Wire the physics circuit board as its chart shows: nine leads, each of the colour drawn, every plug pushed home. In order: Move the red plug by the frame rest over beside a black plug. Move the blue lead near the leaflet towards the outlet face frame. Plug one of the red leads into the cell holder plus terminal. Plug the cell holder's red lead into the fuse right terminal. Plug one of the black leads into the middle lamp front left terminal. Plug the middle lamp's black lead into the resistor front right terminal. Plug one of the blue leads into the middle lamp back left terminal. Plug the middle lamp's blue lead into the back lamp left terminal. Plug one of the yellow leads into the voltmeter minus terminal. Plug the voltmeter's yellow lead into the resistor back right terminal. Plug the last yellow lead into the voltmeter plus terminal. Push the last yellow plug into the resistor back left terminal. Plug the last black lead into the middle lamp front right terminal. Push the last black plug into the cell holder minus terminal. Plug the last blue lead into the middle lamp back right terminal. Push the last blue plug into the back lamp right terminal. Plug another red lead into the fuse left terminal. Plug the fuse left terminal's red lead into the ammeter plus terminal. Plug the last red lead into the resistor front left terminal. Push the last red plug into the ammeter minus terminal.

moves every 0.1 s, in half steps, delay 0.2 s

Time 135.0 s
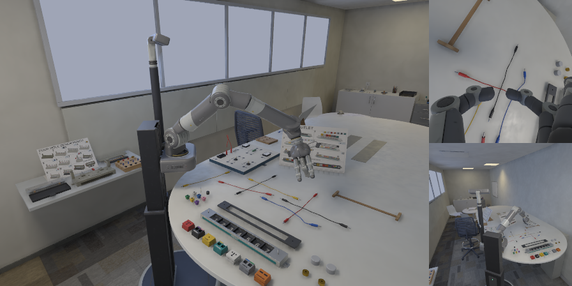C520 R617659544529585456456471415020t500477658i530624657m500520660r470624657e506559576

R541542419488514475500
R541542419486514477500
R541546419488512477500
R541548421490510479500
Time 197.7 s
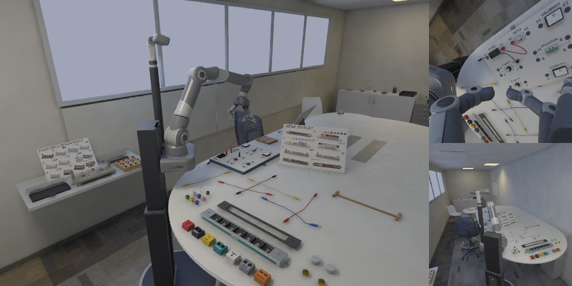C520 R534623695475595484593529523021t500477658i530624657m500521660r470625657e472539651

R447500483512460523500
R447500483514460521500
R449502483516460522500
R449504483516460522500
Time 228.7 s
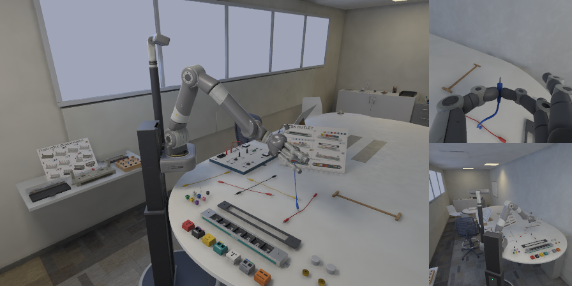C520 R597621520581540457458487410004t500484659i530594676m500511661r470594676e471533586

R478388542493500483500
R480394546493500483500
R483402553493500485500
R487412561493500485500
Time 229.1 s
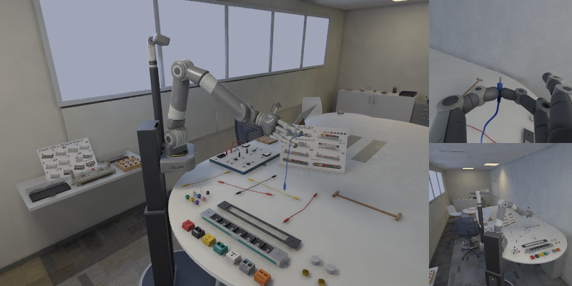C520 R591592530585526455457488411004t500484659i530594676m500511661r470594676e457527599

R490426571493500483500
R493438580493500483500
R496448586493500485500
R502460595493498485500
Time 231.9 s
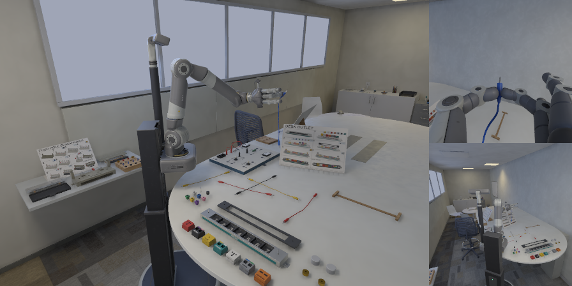C520 R592564615588484455453492412004t500484658i530594676m500511661r470593676e453526613

hold
hold
hold
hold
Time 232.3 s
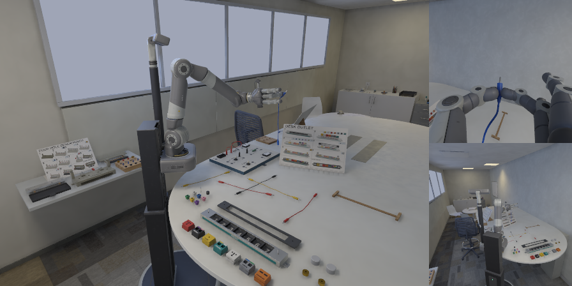C520 R592564615588484455453492412004t500484658i530594676m500511661r470593676e453526613

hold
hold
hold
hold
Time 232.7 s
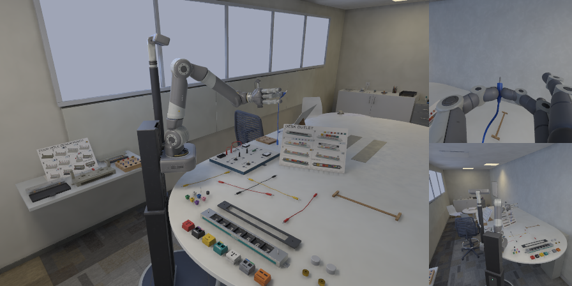C520 R592564615588484455453492412004t500484658i530594676m500511661r470593676e453526613

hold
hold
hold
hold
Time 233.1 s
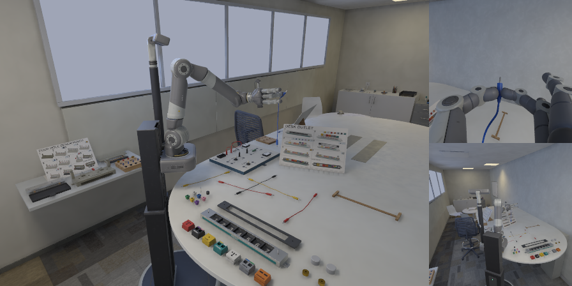C520 R592564615588484455453492412004t500484658i530594676m500511661r470593676e453526613

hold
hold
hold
B500500497
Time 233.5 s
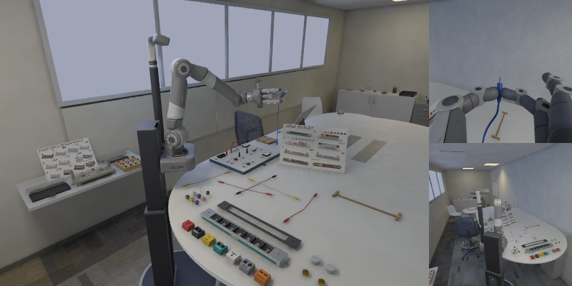C520 R592564615588484455453492412004t500484658i530594676m500511661r470593676e453526613

B499500492
B498500486
B497500480
B496500473
R500500498 B495500468
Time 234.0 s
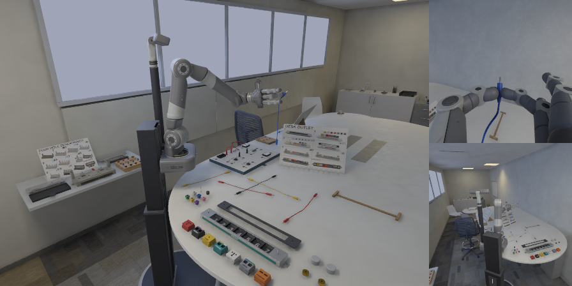C520 R592564612587484453452492413004t500484658i530594676m500511661r470593676e452526612

B495500463
B494500457
R500500498 B493500452
B493500447
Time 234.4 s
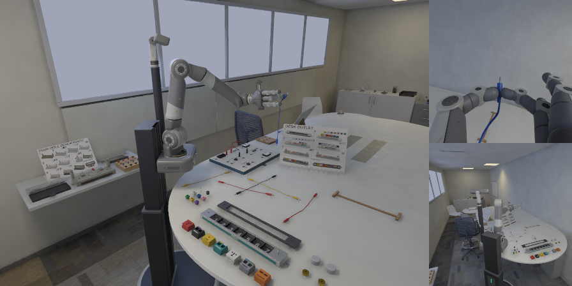C520 R589564595582484445443492418004t500484658i530594676m500511661r470593676e451526610

R498498498 B492500442
B491501438
B491501435
B491501431
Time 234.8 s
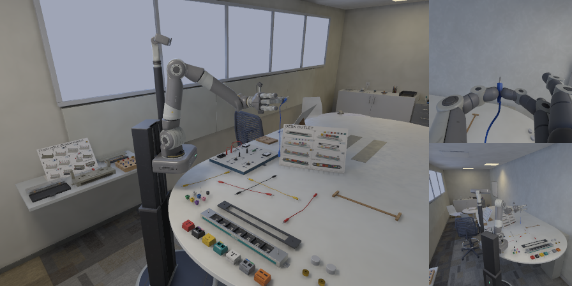C520 R581564568572484432430492429004t500484658i530594676m500511661r470593676e447526606

B490501428
B489501426
R498500500 B489501423
B489501421
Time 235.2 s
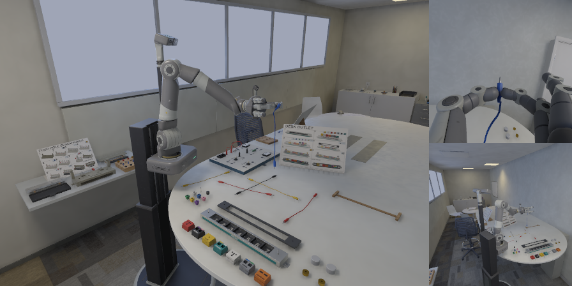C520 R567564539558484420418492443004t500484658i530594676m500511661r470593676e441526601

B489501420
B489501418
R498498500 B488501417
B488501417
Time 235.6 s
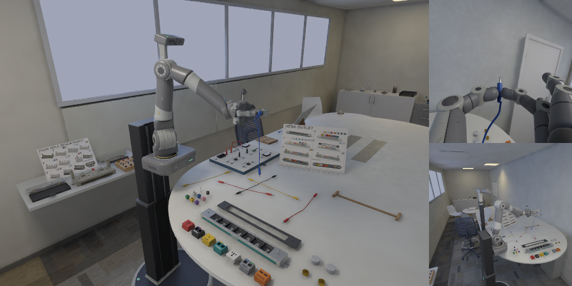C520 R537564504534484407406492467004t500484658i530594676m500511661r470593676e434526598

B489501418
B489501419
B489501420
B489501421
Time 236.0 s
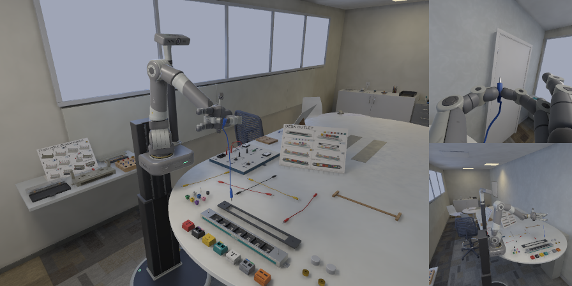C520 R501564479509484402401492492004t500484658i530594676m500511661r470593676e425525596

B489501423
B489501426
B490501429
B491501432
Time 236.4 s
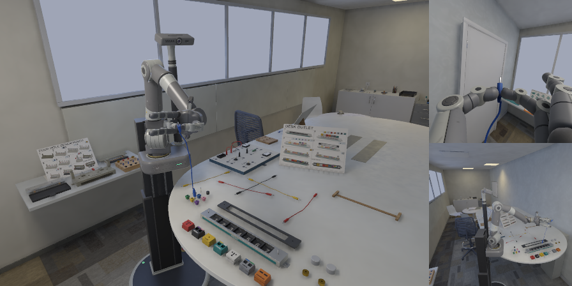C520 R461564464484484403402492517004t500484658i530594676m500511661r470593676e417525597

B491501435
B491501439
R502500502 B492501444
B493501449
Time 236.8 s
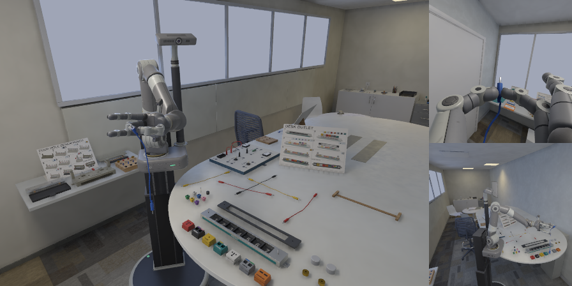C520 R425564460464484408408492538004t500484658i530594676m500511661r470593676e410525600

B494501454
B495501458
B495501463
B496501469
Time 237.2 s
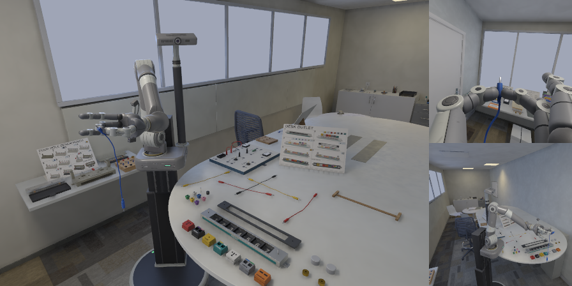C520 R398564462450484415415492552004t500484658i530594676m500511661r470593676e405526602

R502500500 B497501476
B497501481
B498501486
R502498502 B499501493
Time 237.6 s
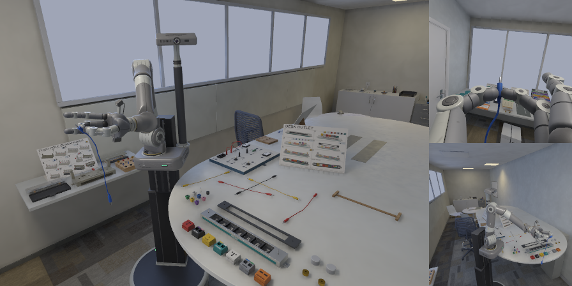C520 R382564466442484420420492560004t500484658i530594676m500511661r470593676e403526604

B497501498
B488501502
B474500506
B460500512
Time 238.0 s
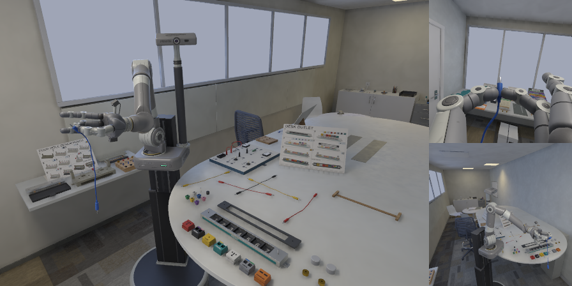C520 R377564467439484422422492562004t500484658i530594676m500511661r470593676e402526605

Rt500509495i500501500m500484490r500501500 B450500513
Ri500500501m500485490 B445499514
Rt500507496m500487492 B444499516
Ri500499500 B447499513
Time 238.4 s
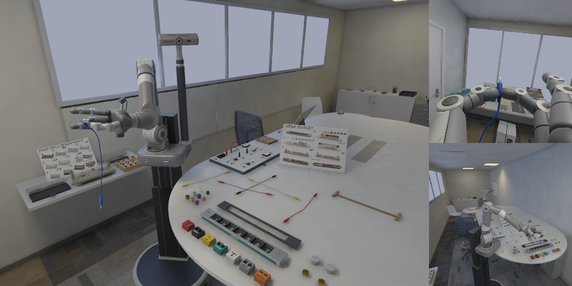C520 R381564484440484422422492562004t500484658i530594676m500511661r470594676e404526621

Ri500500499 B455499511
B466499509
B480499506
hold
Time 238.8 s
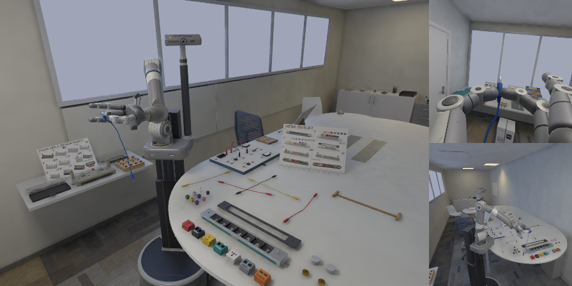C520 R388564507442484420420492559004t500484659i530593677m500511661r470595676e407526644

hold
hold
hold
hold
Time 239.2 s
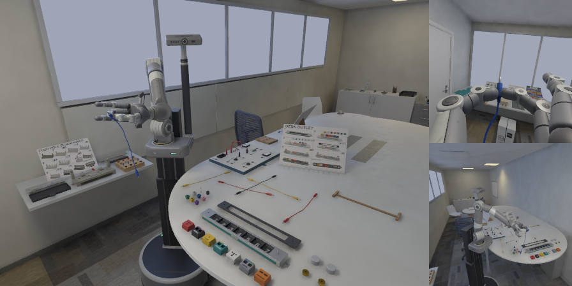C520 R391564510444484419419492558004t500484659i530594676m500511661r470595676e408526649

hold
hold
hold
hold
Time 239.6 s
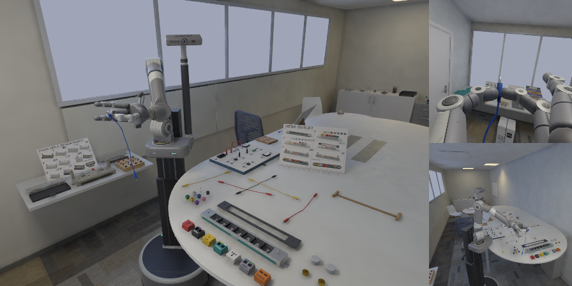C520 R391564511443484419419492558004t500484659i530594676m500511661r470595676e408526649

hold
B499500501
B491500509
B478500524
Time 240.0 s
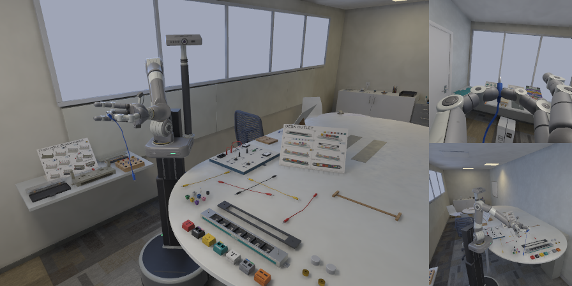C520 R390564511443484419419492559004t500484659i530594676m500511661r470595676e408526649

B464499538
R507494513 B453498550
B446497557
B443497560
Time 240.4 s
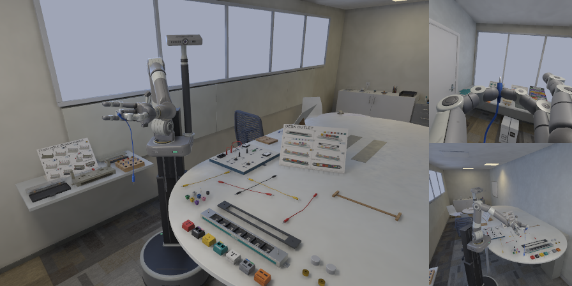C520 R402564518449484416415492553004t500484659i530594676m500511661r470595676e410526658

B444497559
B448497555
B456498546
B468499532
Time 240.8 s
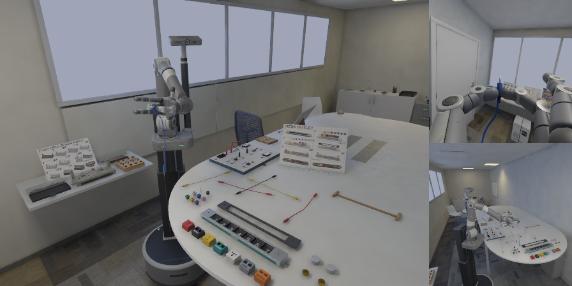C520 R432564546465484408407492536004t500484659i530594676m500511661r470595676e413526684

B482499518
R497504490 B495500508
B503500510
R499502494 B506500522
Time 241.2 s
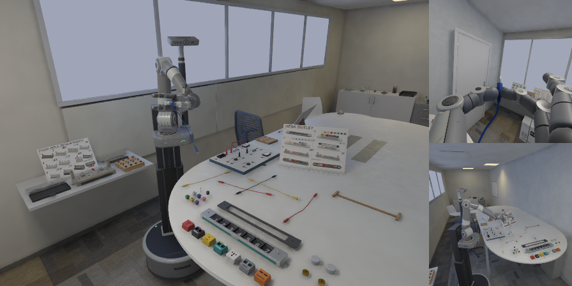C520 R445564564475484404404492526004t500484659i530595676m500511661r470595676e413526699

R502498502 B509500536
R504498504 B511500547
B513500555
R502502498 B515501563
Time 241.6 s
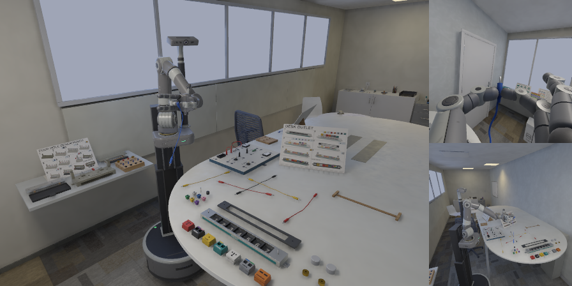C520 R455564564481484403402492520004t500484659i530595676m500511661r470595676e415526698

B517501569
B518501573
R502498502 B518501575
B518501576
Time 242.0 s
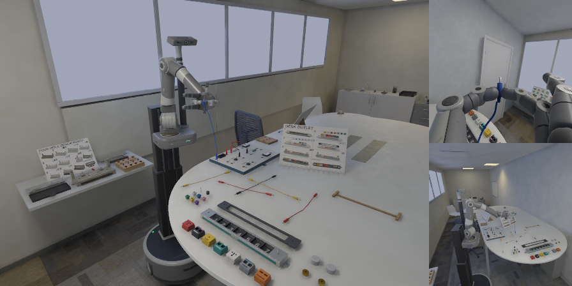C520 R488564571500484401400492502004t500484659i530595676m500511661r470595676e422526694

R500500500 B518501575
R500500500 B517501572
B516501565
B514501557
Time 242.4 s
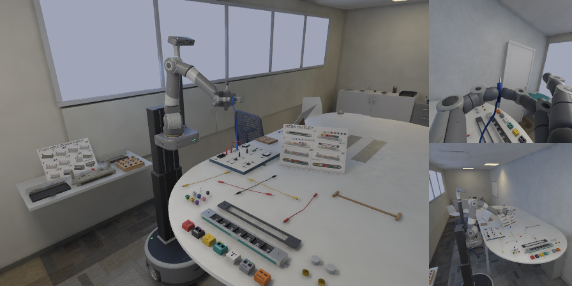C520 R524564587522484404403492479004t500484659i530595676m500511661r470595676e432526692

B512501549
R496500498 B509500538
B506500526
B504500514
